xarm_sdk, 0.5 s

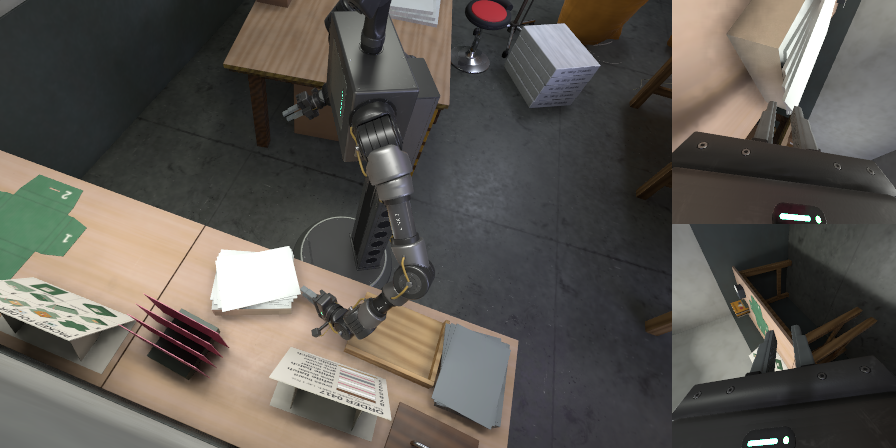R 260 -301 211, 87 0 -50, -50 0 -87, 22. L 276 434 87, 57 -74 -34, 21 -27 94, 22. Base. Camera 359 933 1386, -15 -50 -85, -98 16 8
right.set_servo_cartesian([259.8, -300.8, 210.6, -120.0, 0.0, -90.2])
right.set_gripper_position(172)
left.set_servo_cartesian([276.3, 434.1, 87.5, 109.9, 0.1, 37.7])
left.set_gripper_position(168)
base.move(0.0, 0.0, 0.0)

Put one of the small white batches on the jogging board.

right.set_servo_cartesian([260.1, -300.8, 210.5, -119.9, 0.0, -90.2])
left.set_servo_cartesian([288.0, 429.3, 95.8, 110.2, 0.1, 37.7])
